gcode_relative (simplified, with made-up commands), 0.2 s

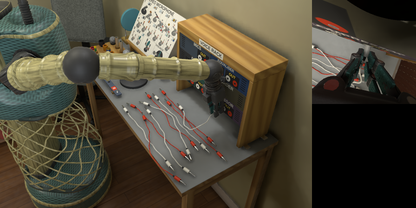R 918 -189 944, 19 17 -97, 66 -75 0, 14. Camera 833 -1210 1827, -13 75 -65, 99 15 -3

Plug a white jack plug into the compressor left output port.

G91 G1 X-2.2 Y-0.4 Z0.8 A-0.3 B0.4 C-0.3 S28.9
